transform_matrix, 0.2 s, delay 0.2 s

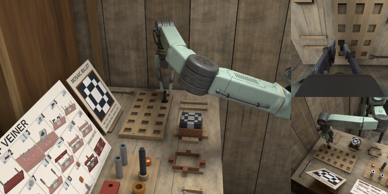R 683 -241 102, -1 1 -100, 100 -1 -1, 24. Base. Camera 541 889 675, 18 -86 -48, -98 -18 -4
matrix: 0.009 1.000 -0.009 0.683 1.000 -0.009 0.005 -0.241 0.005 -0.009 -1.000 0.102; gripper: 0.024
base: 0.000 0.000 0.000

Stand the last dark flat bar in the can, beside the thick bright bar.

matrix: 0.010 1.000 0.000 0.690 1.000 -0.010 -0.001 -0.254 -0.001 0.000 -1.000 0.094
